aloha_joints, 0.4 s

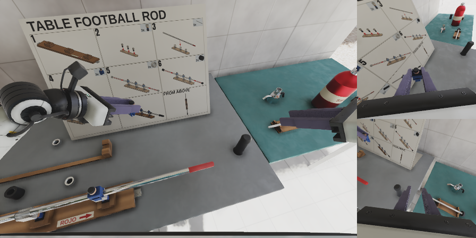R joints -11 49 29 127 -103 80 -17, 433 -332 988, 58 40 -71, 57 -82 0, 38. L joints 22 48 -23 128 -126 67 9, 493 152 977, 58 -48 -65, -63 -78 0, 31. Torso joints 389. Base. Head 0 52. Camera 145 0 1351, 62 0 -79, 0 -100 0
[0.380, 0.843, -0.402, 2.240, -2.207, 1.176, 0.151, 0.24, -0.198, 0.862, 0.504, 2.221, -1.803, 1.394, -0.304, 0.30, 0.389, 0.000, 0.000, 0.000, 0.000, 0.907]

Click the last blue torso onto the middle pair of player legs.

[0.376, 0.847, -0.398, 2.247, -2.207, 1.176, 0.154, 0.17, -0.202, 0.859, 0.510, 2.227, -1.803, 1.396, -0.303, 0.30, 0.389, -0.024, -0.001, 0.061, -0.002, 0.906]
